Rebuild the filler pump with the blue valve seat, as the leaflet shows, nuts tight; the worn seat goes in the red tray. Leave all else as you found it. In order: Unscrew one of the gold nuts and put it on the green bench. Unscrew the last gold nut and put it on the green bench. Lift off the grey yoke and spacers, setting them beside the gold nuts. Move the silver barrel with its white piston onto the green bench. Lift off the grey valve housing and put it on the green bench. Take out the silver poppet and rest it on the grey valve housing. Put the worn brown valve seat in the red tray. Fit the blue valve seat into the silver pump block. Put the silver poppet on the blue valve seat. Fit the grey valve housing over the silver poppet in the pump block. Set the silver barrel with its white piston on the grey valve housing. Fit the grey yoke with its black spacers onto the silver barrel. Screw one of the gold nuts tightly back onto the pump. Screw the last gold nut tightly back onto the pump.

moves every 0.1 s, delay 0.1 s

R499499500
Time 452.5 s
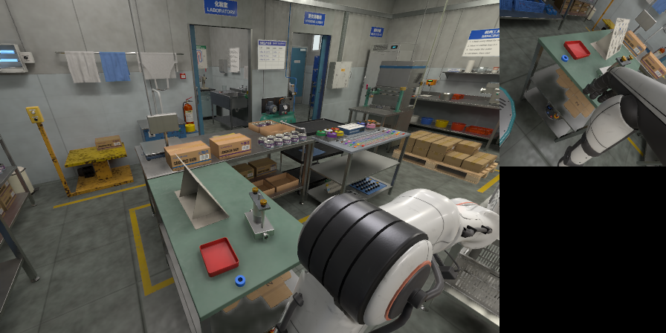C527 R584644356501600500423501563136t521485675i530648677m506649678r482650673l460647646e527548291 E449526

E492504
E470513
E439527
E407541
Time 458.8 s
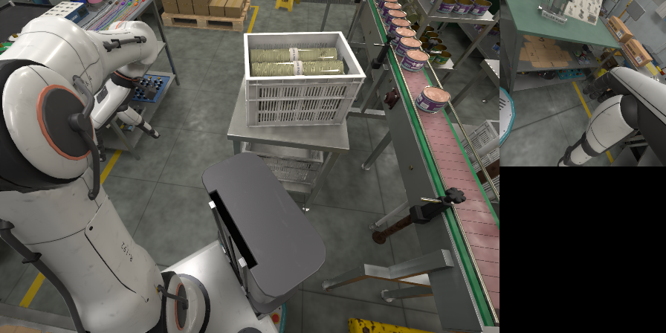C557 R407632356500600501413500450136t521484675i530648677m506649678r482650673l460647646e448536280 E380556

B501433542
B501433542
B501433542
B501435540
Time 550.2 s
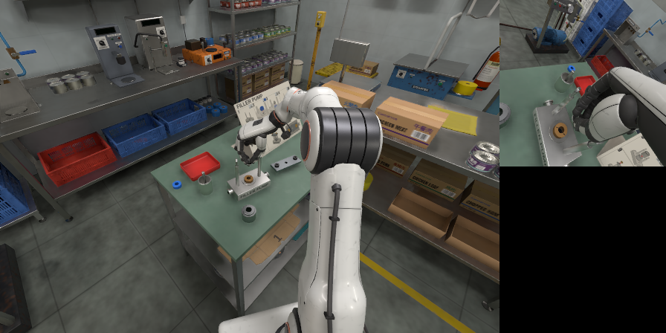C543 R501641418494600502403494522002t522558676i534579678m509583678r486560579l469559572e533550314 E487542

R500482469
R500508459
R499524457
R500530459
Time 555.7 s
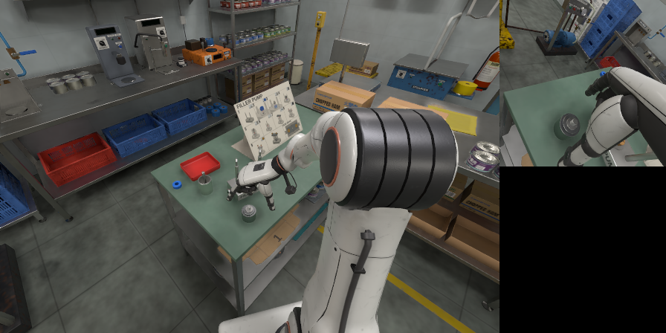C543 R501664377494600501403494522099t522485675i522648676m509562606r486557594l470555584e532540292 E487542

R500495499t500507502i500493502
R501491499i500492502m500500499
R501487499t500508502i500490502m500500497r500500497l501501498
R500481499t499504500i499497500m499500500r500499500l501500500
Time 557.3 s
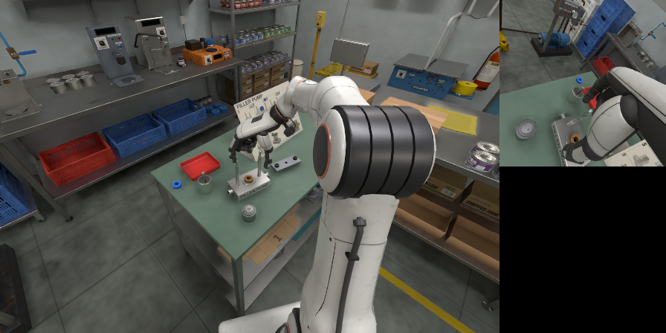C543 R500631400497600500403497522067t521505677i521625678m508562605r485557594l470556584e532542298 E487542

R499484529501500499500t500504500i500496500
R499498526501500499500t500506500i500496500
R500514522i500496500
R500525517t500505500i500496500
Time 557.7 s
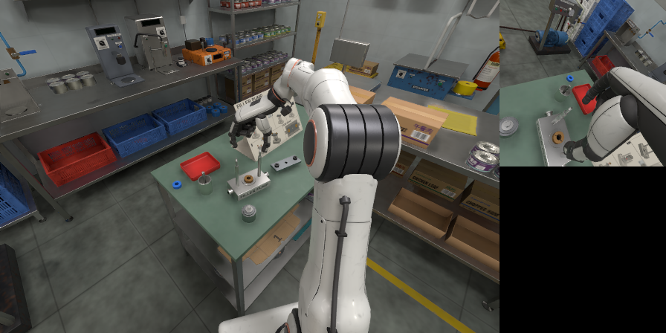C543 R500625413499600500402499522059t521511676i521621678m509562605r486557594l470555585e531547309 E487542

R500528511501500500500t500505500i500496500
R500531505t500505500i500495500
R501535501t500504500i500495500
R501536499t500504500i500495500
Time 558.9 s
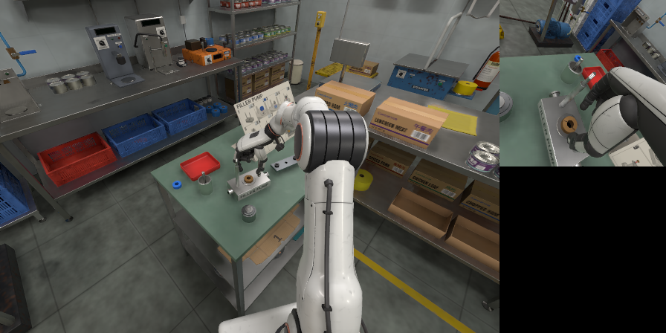C543 R500661419499600500402499522033t522528676i522602678m509562605r486557594l470556585e532556322 E487542

Rt500505500i500493499m500500498r500500498l500500498
Rt500501500i500499500m500500501r499500500l501500500
Rt500505499i500496499m500500499r500500499l501500499
R500504498t500499500i500504500m500500501r500500501l500500501
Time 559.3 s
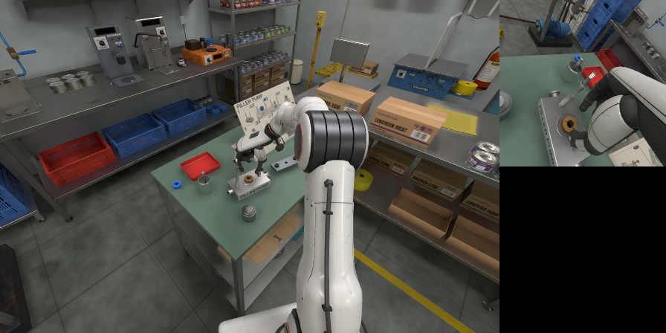C543 R500661419499600500402499522027t521532676i522598678m509561604r486557593l470556584e532556322 E487542

R499513498
R499521498l500500501
R500524499
R500520498
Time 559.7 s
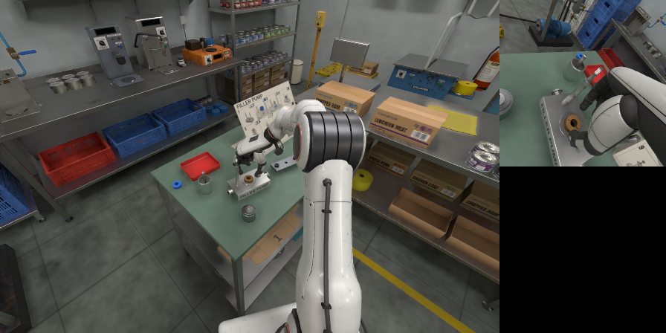C543 R499666419499600500402499522029t521531676i522602678m509561605r486557594l469555585e532558324 E487542

R501513498
R500505499
hold
hold
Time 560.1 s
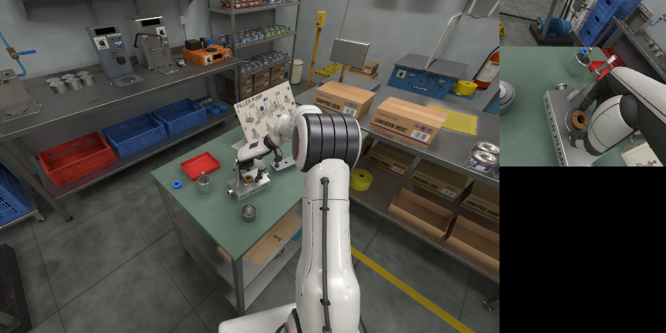C543 R499673419499600500402499522030t521531676i522602678m509561605r486557594l469555585e532560326 E487542

hold
R501500499
R501501499
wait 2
R500500499
R500499500t499503500i499499500
Rt500505500i500497500
hold
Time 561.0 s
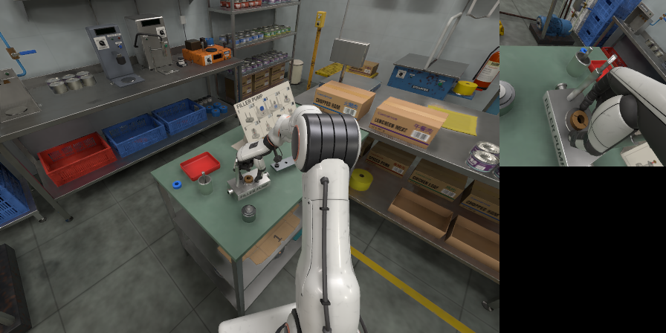C543 R499673419499600500402499522029t522531676i522602678m509561605r486557594l469555585e532560326 E487542

Rt500504500i500496500
Rt500504500
Rt500504500i500496500
Rt500504500i500496500
Rt500504500
Rt500504500i500501500
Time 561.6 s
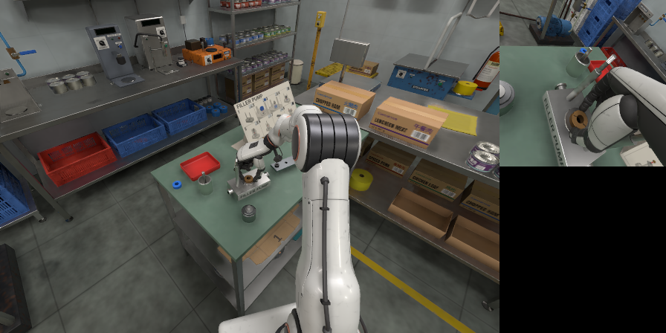C543 R499673419499600500402499522021t522537677i522597678m509561605r486557594l469555585e532560326 E487542

Rt500505499i500495499l501500499
Rt501516496i502483496m500500497r500501496l501501497
Rt502527492i503472492m500500495r500500496l501501496
Rt503530490i504469490r500500496
Rm500500495r500500496l501501496
Rm500500496r500500496
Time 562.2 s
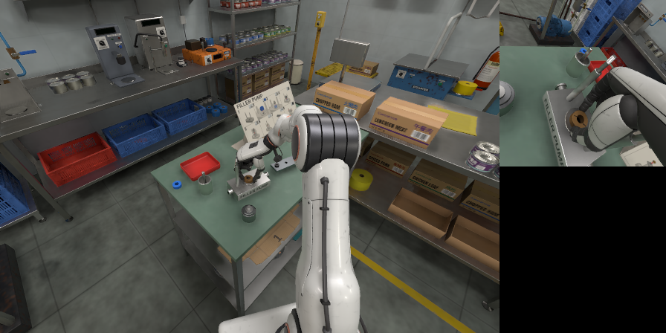C543 R499673419499600500402499522019t521539677i521597678m509561601r486557590l470556581e532560326 E487542

Rm500500496r500501496l500501497
Rm500500496r500501496l500501497
Rm500500496r500501496l500501497
R500499499m500500496r500501496l500501497
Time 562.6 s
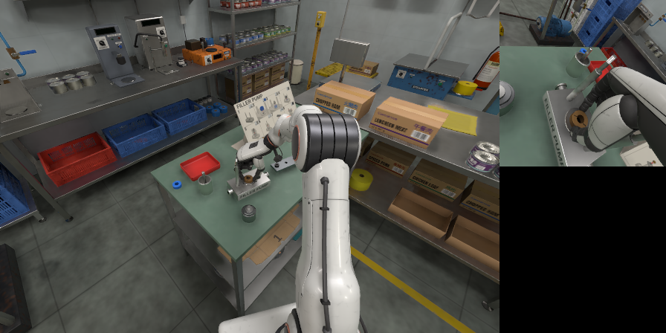C543 R499673419499600500402499522018t521540676i521597678m509562595r486558584l470558576e532560326 E487542

R500497499m500501496r499501497l500501497
R500495499
R500494499m500502498r499502498
R500491499
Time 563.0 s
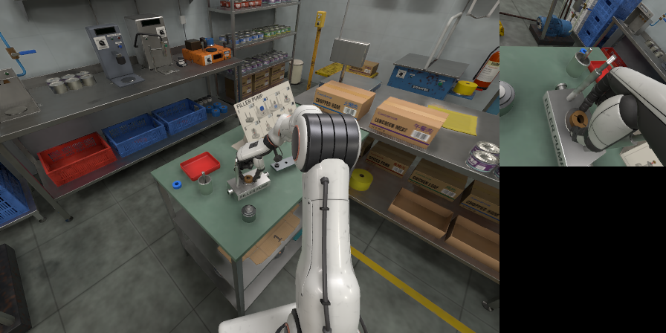C543 R499673419499600500402499522019t521540676i521597678m509562590r486559581l469559573e532560326 E487542

R500487499
R501479499
R500470499t502525492i505474491r500501499
R501456499
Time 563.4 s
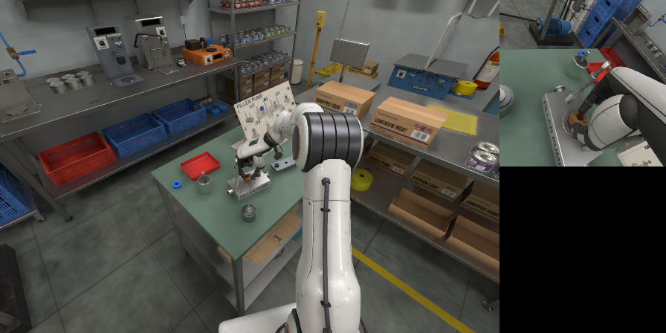C543 R499666419499600501402499522010t523546675i522591677m509564589r485560580l469559573e532557322 E487542

R499452499
R494451503
R486456507
R473473514499503500500
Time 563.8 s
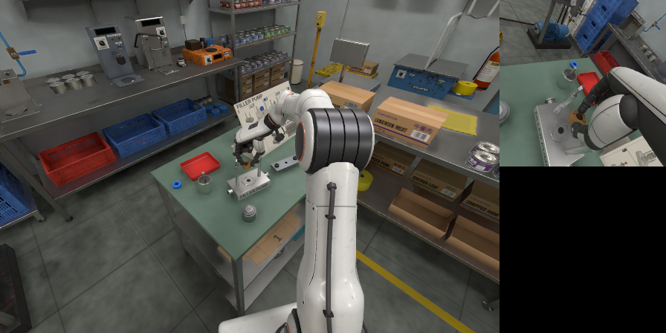C543 R497646420499600501402499522010t523547675i523592678m509564589r486561580l469559573e530553318 E487542

R462493519499505500500
R457509521500506500500
R457517522501506500500
R458521521501505500500
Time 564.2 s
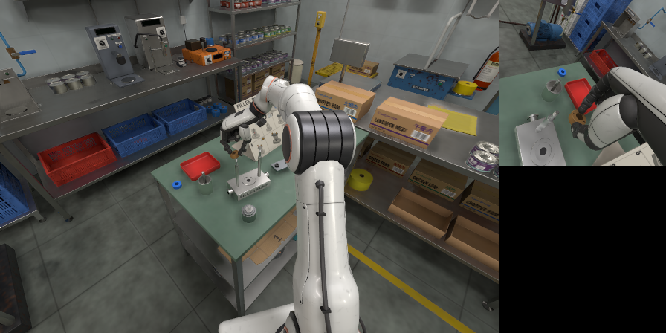C543 R484643427499600499404499528010t523547675i523592678m509564589r486561579l469559573e526557323 E487542

R459522521501505500500
R458521521502505501500
R458521522502505501500
R458521522502505501500
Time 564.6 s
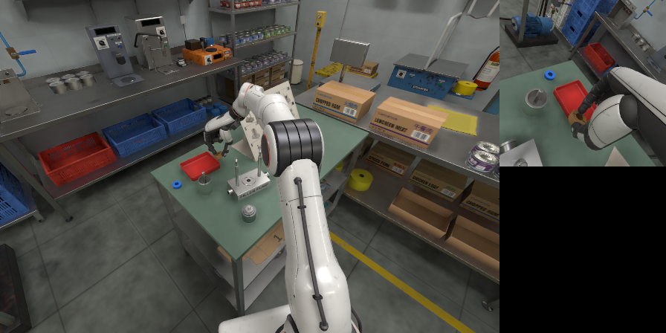C543 R466651437500600499406500535010t523547675i523592678m509564589r486561579l469559573e518566331 E487542

R458522522502505501500
R459521521502505501500
R462521520502505501500
R472522514502504501500
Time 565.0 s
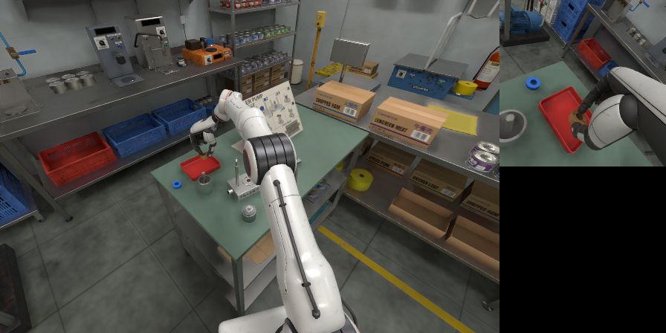C543 R448660447500600499409500542010t523547675i523592678m509564589r486561579l469559573e509581340 E487542

R485522508
R494513504501501501500t503523492i503472490
R499505501
hold
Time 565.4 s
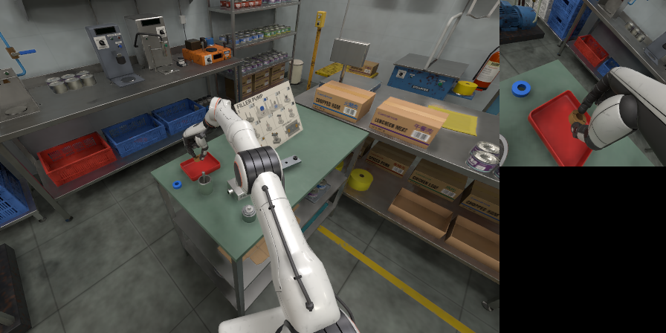C543 R440668451500600500411500545010t523547675i523592678m509564589r486561579l469559573e504592343 E487542

hold
R502499500501500500500
hold
R502501499
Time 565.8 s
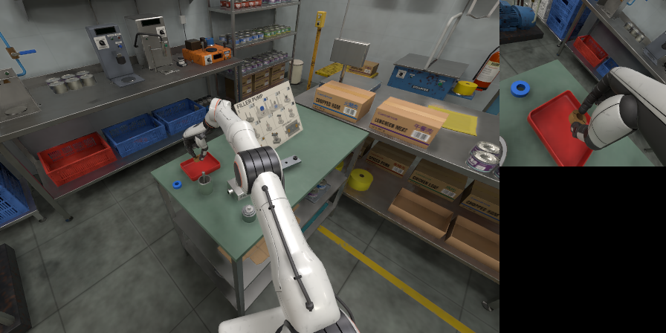C543 R440669451499600501411499545009t524547675i522592677m509564589r486561579l469559573e504591343 E487542

R502506498
R503509497
R504510497
R504509498
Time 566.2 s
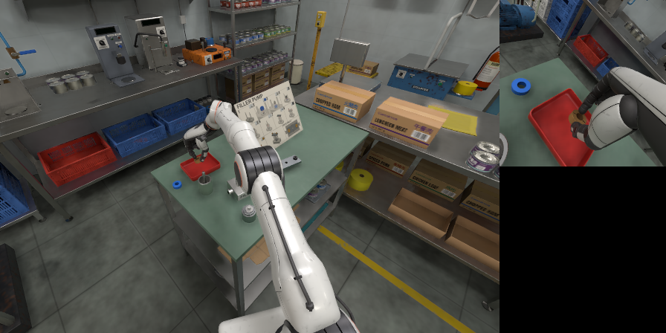C543 R440671451499600501411499545009t524547675i522592677m509564589r486561579l469559573e505591343 E487542

R503509498
R502510498
R501510499
R501510499
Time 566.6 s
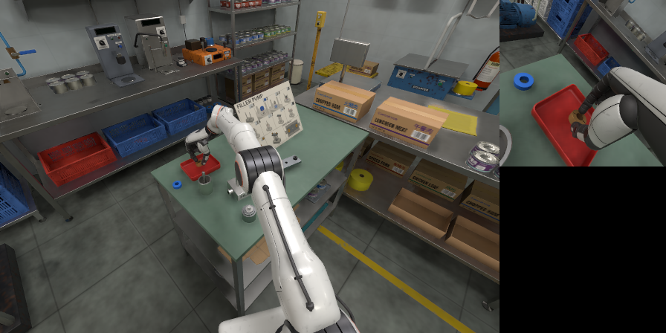C543 R441676450499600501411499545009t524547675i522592677m509564589r486561579l469559573e505591343 E487542

R501509499
R501507499t501522492
R501506499
R501507499
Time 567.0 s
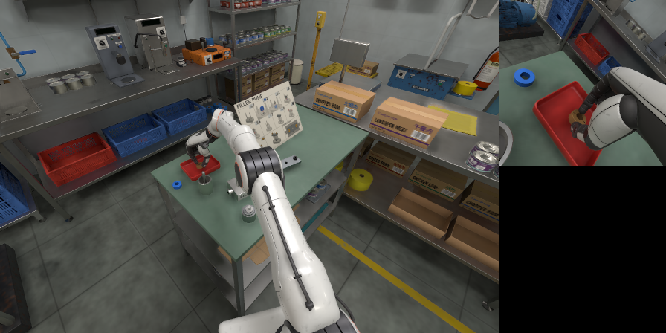C543 R441679451499600501411499545009t524547675i522592677m509564589r486561579l469559573e505592344 E487542

R501508498
hold
hold
R501499500500500500500
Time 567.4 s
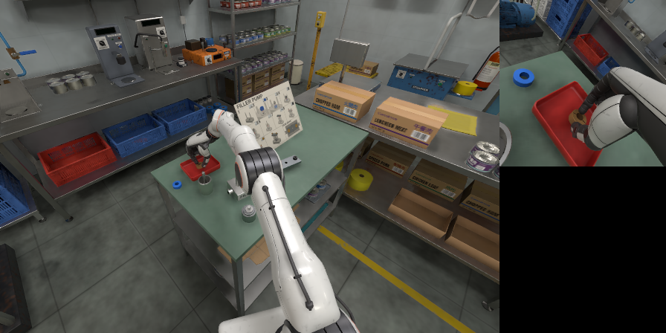C543 R441679451498600501411498545010t524547675i522592677m509564589r486561579l469559573e505593344 E487542

hold
hold
R500500498
R501499499500500500500
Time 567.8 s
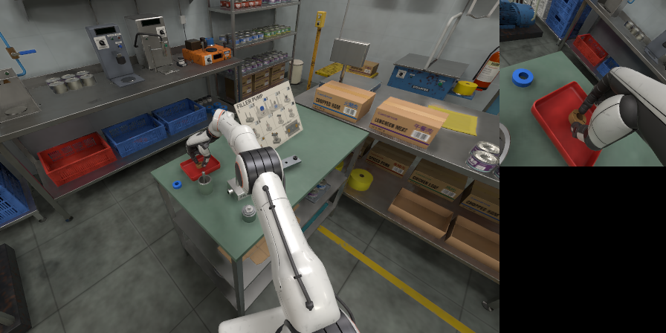C543 R441679451498600502411497545009t524547675i522592677m509564589r486561579l469559573e505592344 E487542

hold
Rt500522492
hold
Rt500521493i505473491
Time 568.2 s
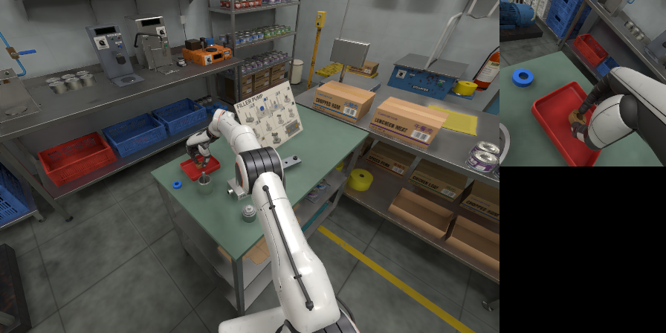C543 R441679451498600502411497545009t524547674i522592677m509564589r486561579l469559573e505592344 E487542

R501502498t500510497i502487496
R501507497499500499500t501500500i499500500
R500509496t500499500i499501500
Rt501499500i500502500r501500500l499500500
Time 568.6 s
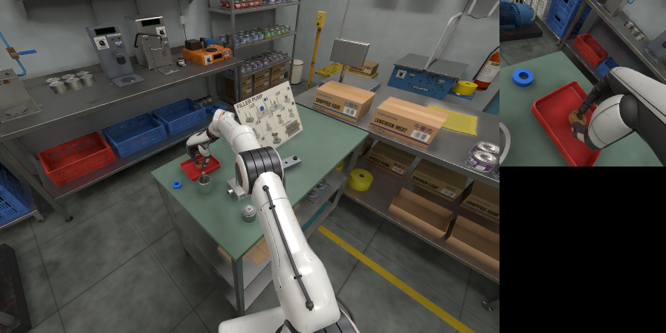C543 R441679451498600501411498545010t523546675i522592677m509564589r486561579l469559573e505592344 E487542

Rt500499500i500504501
Rt500498500i500505501
Rt499487501i500514501m500501504r499497504l501500503
Rt498477501i500523501m500500507r499497509l502497507
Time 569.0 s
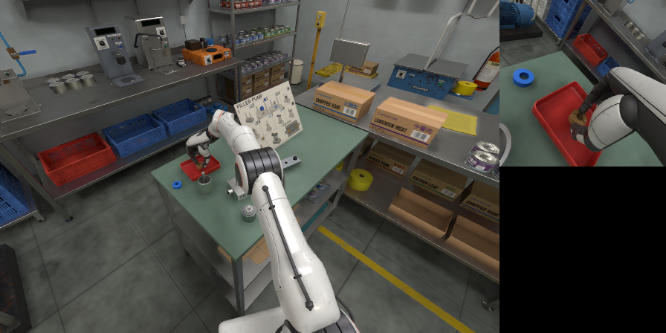C543 R440679451498600501411497545013t524544675i522592677m509564589r487561580l468559573e505593344 E487542

Ri500525500m500499508r499497509l501498505
R501500499500500499500i500510500m499500508r500499503l501498507
Ri500499500m499499507r500500503l501499506
Ri500494501m500499507r500500503l501498504
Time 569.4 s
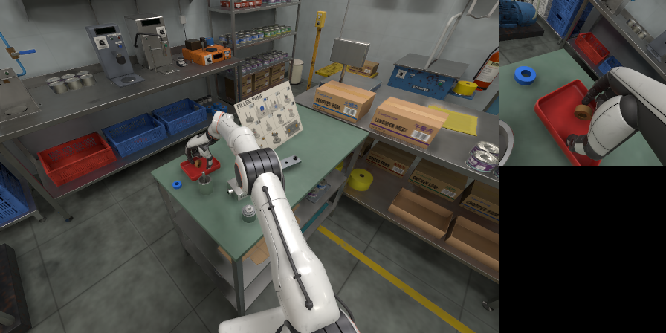C543 R441682450499600500411499545048t522522676i521618678m509563598r486557588l469557579e505593344 E487542

R501498499i500496500l501500502
Rt500500501r500500503l500500501
R501493499r500500503
R501485499
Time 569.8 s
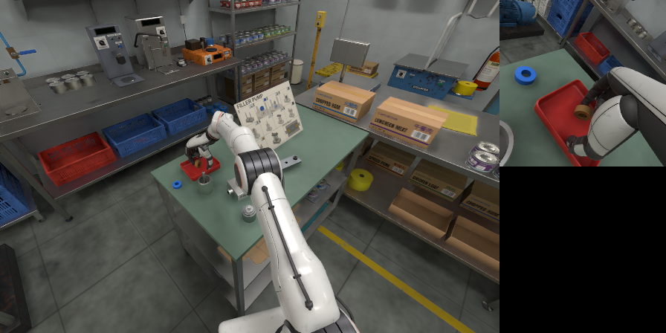C543 R441681450499600501411499545046t521520677i522612678m509562605r486557592l470556584e505593344 E487542

R501479499l501500500
R501479499
R501485499
hold
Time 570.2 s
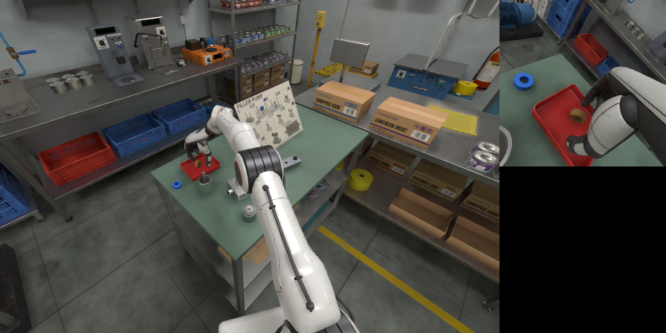C543 R441674450499600501411499545046t522520677i522612678m509562605r486557594l470556585e505590343 E487542

R501498499
hold
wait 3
R502498499
hold
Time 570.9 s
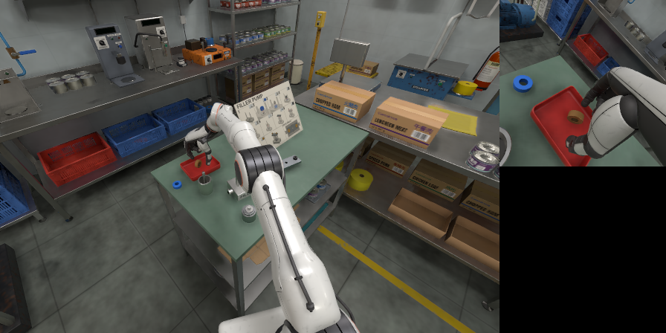C543 R441673450499600501411499545046t522520677i522612678m509562605r486557594l470556585e505590343 E487542

hold
hold
R503503497499500498500
R505506495498500496500
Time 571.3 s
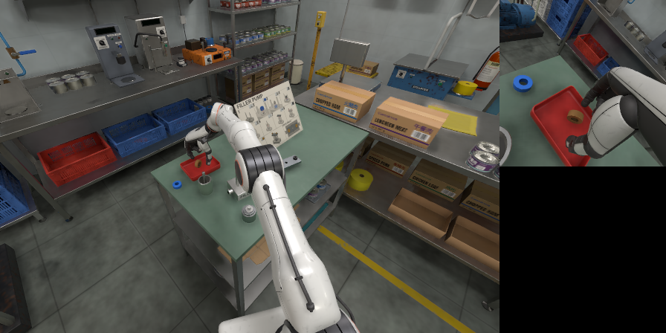C543 R441673450500600500411499545046t522520677i522612678m509562605r486557594l470556585e505590343 E487542

R507505495498500496500
R509501496
R511499496
R511498495
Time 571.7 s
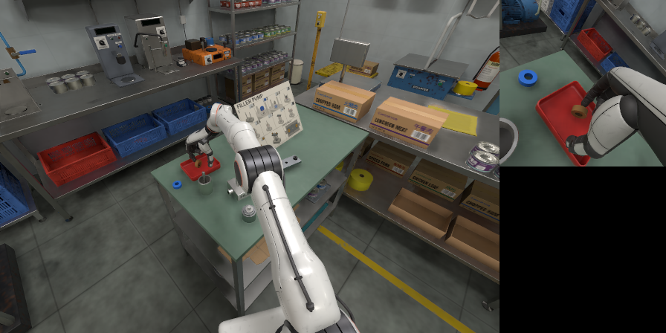C543 R444675449504600498411504545046t522520677i522612678m509562605r486557594l470556585e505590343 E487542

R510498495
R509498495500500501500
R508493496501500503500
R507489497502500504500
